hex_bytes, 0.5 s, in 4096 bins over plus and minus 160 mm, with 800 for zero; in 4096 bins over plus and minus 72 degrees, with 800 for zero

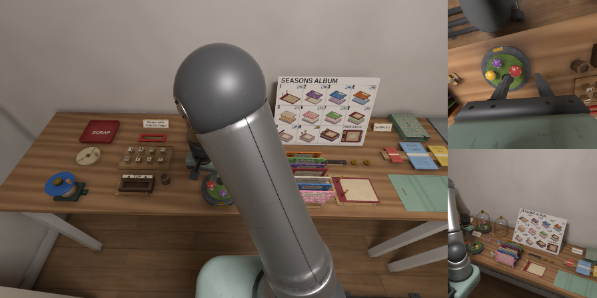R -64 662 398, 0 100 0, -99 0 15, 54. Base. Head 0 52. Camera 767, 0 78 62, 100 0 0

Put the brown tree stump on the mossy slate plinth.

656DDF88B8027F4CFA814800800800800800
